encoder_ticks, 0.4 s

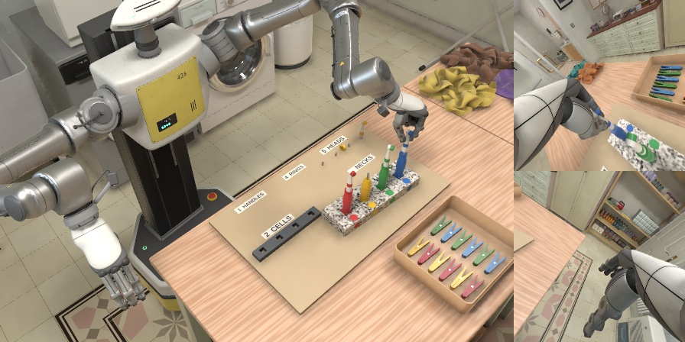R joints 47 96 -19 100 -95 82 -149, 553 -454 249, 0 0 -100, 98 -17 0, 104, tips 9 -10 133, 25 112 135, 7 113 135, -11 113 131. L joints 112 64 -109 101 77 -81 112, 728 325 200, 5 1 -100, -61 -79 -3, 0, tips 17 -41 134, 17 -61 135, 7 -48 68, -11 -47 60. Torso joints 619. Base. Camera 1128 -572 1076, -51 45 -73, 70 71 -6
2582,3136,1830,3191,965,2977,358,104,9,-10,133,25,112,135,7,113,135,-11,113,131,3326,2771,803,3197,2919,1128,3321,0,17,-41,134,17,-61,135,7,-48,68,-11,-47,60,619,0,0,2048

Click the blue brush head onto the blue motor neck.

2584,3135,1829,3190,965,2978,358,104,9,-10,133,25,112,135,7,113,135,-11,113,131,3321,2755,803,3183,2933,1105,3349,0,19,-67,122,23,-35,123,7,-48,68,-11,-47,60,619,0,0,2048
